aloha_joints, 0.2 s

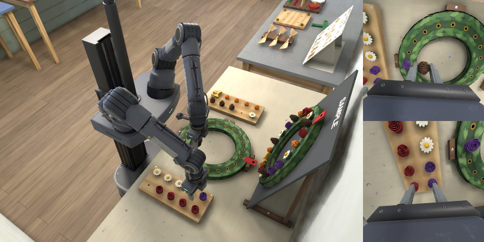R joints 13 42 5 82 -28 56 12, 542 -308 102, 0 1 -100, 11 99 1, 47. L joints -39 55 0 86 -20 54 52, 431 -90 117, 0 1 -100, 0 100 1, 30. Torso joints 532. Base. Camera 825 -770 1105, -39 56 -73, 85 53 -5
[-0.677, 0.952, -0.005, 1.509, -0.346, 0.939, 0.915, 0.27, 0.228, 0.738, 0.081, 1.424, -0.482, 0.973, 0.211, 0.42, 0.532, 0.000, 0.000, 0.000]

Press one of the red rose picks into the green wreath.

[-0.745, 1.046, 0.006, 1.405, -0.327, 0.963, 0.971, 0.17, 0.283, 0.795, 0.081, 1.310, -0.469, 1.006, 0.153, 0.42, 0.532, 0.000, 0.000, 0.000]
